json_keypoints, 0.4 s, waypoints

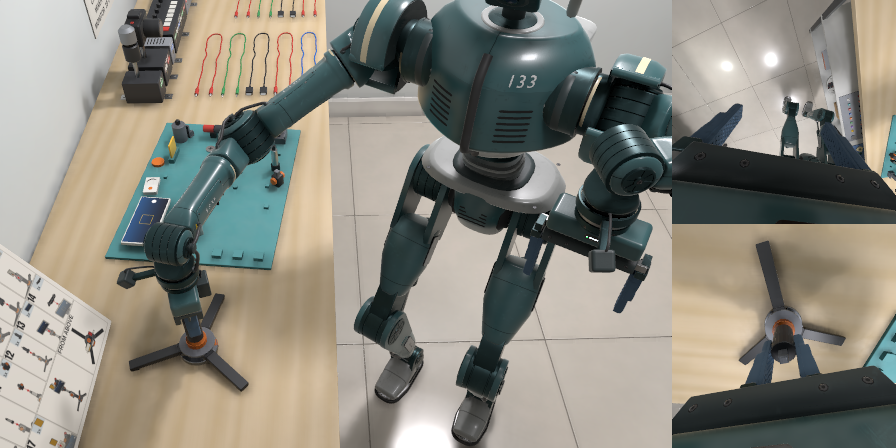R 567 -308 88, -1 0 -100, -64 -77 1, 28. L 385 254 373, 0 0 -100, 0 -100 0, 110. Base. Camera 1003 269 1025, -59 -37 -71, -53 85 0
{"right": {"points": [568.4, -308.7, 207.6, 582.3, -289.6, 87.5, 551.2, -326.8, 87.8]}, "left": {"points": [385.1, 253.7, 493.0, 385.4, 188.6, 373.0, 385.3, 318.6, 372.9]}, "base": [0.0, 0.0, 0.000]}

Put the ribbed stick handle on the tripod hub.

{"right": {"points": [569.5, -309.1, 199.7, 573.8, -301.1, 79.6, 560.8, -316.8, 79.8]}, "left": {"points": [387.0, 252.6, 492.0, 387.0, 187.6, 372.0, 386.9, 317.6, 372.0]}, "base": [-0.5, -0.1, 0.000]}
